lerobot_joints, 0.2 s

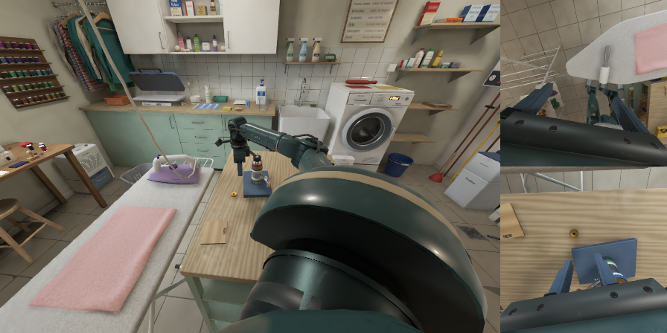R joints 52 70 -45 67 -105 93 -46, 444 -583 137, 0 -1 -100, 60 -80 0, 41. L joints -24 137 37 88 132 -94 25, 436 322 427, 0 0 -100, 0 -100 0, 110. Torso joints 478. Base. Head -58 33. Camera 76 -76 566, 44 -71 -55, -85 -53 0
{"right_j1.pos": 52.3, "right_j2.pos": 70.3, "right_j3.pos": -45.1, "right_j4.pos": 66.7, "right_j5.pos": -104.8, "right_j6.pos": 93.4, "right_j7.pos": -45.8, "right_grip.pos": 37, "left_j1.pos": -23.8, "left_j2.pos": 136.7, "left_j3.pos": 36.9, "left_j4.pos": 88.5, "left_j5.pos": 131.7, "left_j6.pos": -94.2, "left_j7.pos": 24.9, "left_grip.pos": 100, "t1.pos": 477.9, "forward.pos": 0.0, "left.pos": 0.0, "turn_left.pos": 0.0, "pan.pos": -58.3, "tilt.pos": 33.2}

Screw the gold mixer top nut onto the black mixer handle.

{"right_j1.pos": 48.9, "right_j2.pos": 68.3, "right_j3.pos": -47.0, "right_j4.pos": 68.2, "right_j5.pos": -104.7, "right_j6.pos": 88.2, "right_j7.pos": -59.7, "right_grip.pos": 37, "left_j1.pos": -23.7, "left_j2.pos": 136.6, "left_j3.pos": 36.9, "left_j4.pos": 88.5, "left_j5.pos": 131.7, "left_j6.pos": -94.2, "left_j7.pos": 24.9, "left_grip.pos": 100, "t1.pos": 478.0, "forward.pos": 0.0, "left.pos": 0.0, "turn_left.pos": 0.0, "pan.pos": -58.2, "tilt.pos": 33.2}
